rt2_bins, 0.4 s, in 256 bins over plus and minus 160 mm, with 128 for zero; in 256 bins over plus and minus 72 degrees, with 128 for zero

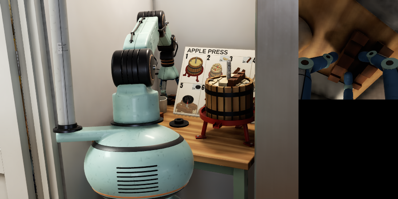R 643 -123 753, 0 0 -100, 89 -45 0, 44, tips 0 -30 146, 26 15 147, -26 15 147. Base. Camera -1533 -68 1423, 95 2 -30, 0 -100 -6

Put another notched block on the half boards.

0 128 128 125 128 128 128 227 128 132 126 122 125 125 134 124 125 128 128 128
